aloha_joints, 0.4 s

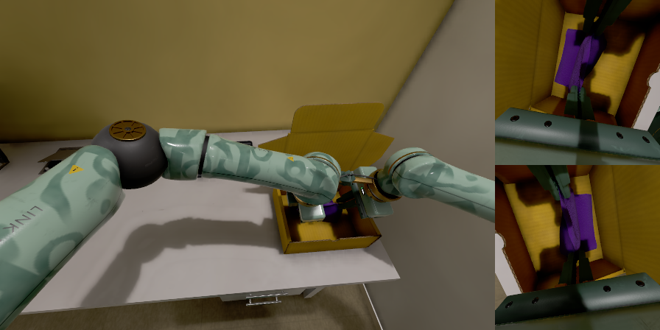R joints 41 70 -48 126 85 -83 -16, 435 -292 78, 28 17 -94, 96 -1 28, 7. L joints 95 -15 -107 80 91 -78 32, 436 -181 77, 27 -18 -95, -96 1 -28, 3. Torso joints 265. Base. Head -5 48. Camera 175 -7 548, 67 -6 -74, -9 -100 0
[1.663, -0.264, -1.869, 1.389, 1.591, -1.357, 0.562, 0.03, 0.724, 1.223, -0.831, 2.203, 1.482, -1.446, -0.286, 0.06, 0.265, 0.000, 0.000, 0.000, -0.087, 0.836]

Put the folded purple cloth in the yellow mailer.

[1.570, -0.269, -1.891, 1.377, 1.680, -1.311, 0.520, 0.01, 0.669, 1.228, -0.895, 2.190, 1.557, -1.480, -0.273, 0.04, 0.266, 0.000, 0.000, 0.000, -0.088, 0.836]
